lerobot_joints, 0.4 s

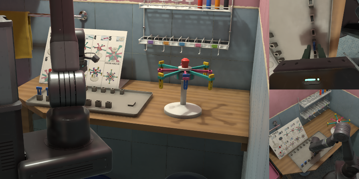R joints -76 31 107 0 42 118, 215 356 71, 0 0 -100, -66 -75 0, 24. Torso joints 421. Base. Camera -300 -1208 609, 43 85 -31, 90 -45 1
{"j1.pos": -76.1, "j2.pos": 30.9, "j3.pos": 107.1, "j4.pos": -0.1, "j5.pos": 42.1, "j6.pos": 117.8, "grip.pos": 22, "t1.pos": 420.8, "forward.pos": 0.0, "left.pos": 0.0, "turn_left.pos": 0.0}

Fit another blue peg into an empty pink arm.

{"j1.pos": -76.2, "j2.pos": 31.3, "j3.pos": 107.3, "j4.pos": -0.1, "j5.pos": 41.5, "j6.pos": 118.3, "grip.pos": 0, "t1.pos": 420.8, "forward.pos": 0.1, "left.pos": -0.1, "turn_left.pos": 0.0}
